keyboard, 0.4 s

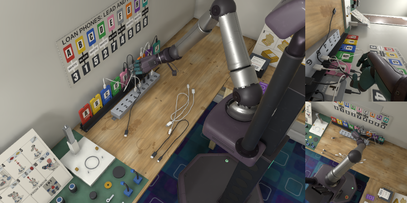R -89 995 1071, -73 54 42, -57 -15 -81, 14, tips 17 27 106, 17 67 108, 7 43 74, -10 40 66, -21 39 59. Base. Camera 1168, 0 76 65, 100 0 0

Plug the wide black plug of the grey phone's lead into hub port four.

> a5 f29 s67 k14 e8 l19
